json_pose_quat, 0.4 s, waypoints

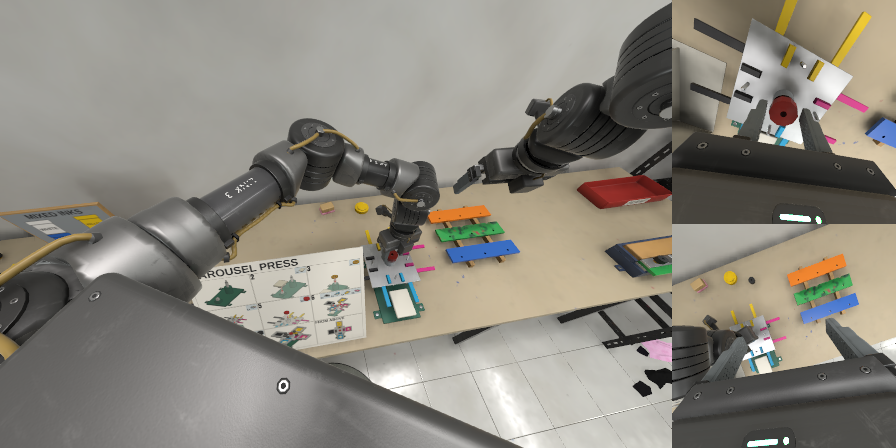R 570 -154 404, 44 10 -89, 37 -93 8, 110. L 521 -17 118, 0 0 -100, 66 -75 0, 46. Base. Head 20 52. Camera 121 26 729, 58 21 -78, 34 -94 0
{"right": {"position": [0.570, -0.154, 0.404], "rotation": [0.004, -0.954, -0.190, -0.231], "gripper": 0.110}, "left": {"position": [0.521, -0.017, 0.118], "rotation": [0.001, 0.936, 0.353, -0.002], "gripper": 0.046}, "base": [0.000, 0.000, 0.000], "head": [0.350, 0.902]}

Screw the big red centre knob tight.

{"left": {"position": [0.521, -0.017, 0.117], "rotation": [0.001, 0.699, 0.716, -0.001]}, "head": [0.348, 0.902]}
